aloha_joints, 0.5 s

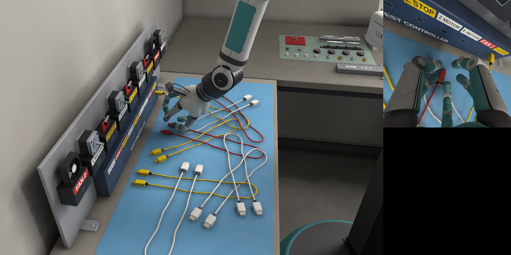R joints 17 66 101 23 -31 100, 658 -236 46, 57 -39 -72, -71 -67 -21, 40, tips 0 -28 147, 27 -9 147, 17 23 147, -16 23 147, -27 -8 147. Torso joints 896. Camera 723 708 688, -10 -80 -59, -99 14 -1
[0.301, 1.143, 1.755, 0.397, -0.535, 1.748, 0.25, 0.000, -0.028, 0.147, 0.027, -0.009, 0.147, 0.017, 0.023, 0.147, -0.016, 0.023, 0.147, -0.027, -0.008, 0.147, 0.896]

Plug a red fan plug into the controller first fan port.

[0.306, 1.203, 1.716, 0.369, -0.557, 1.771, 0.21, 0.000, -0.023, 0.147, 0.022, -0.007, 0.147, 0.014, 0.019, 0.147, -0.013, 0.019, 0.147, -0.021, -0.006, 0.147, 0.896]
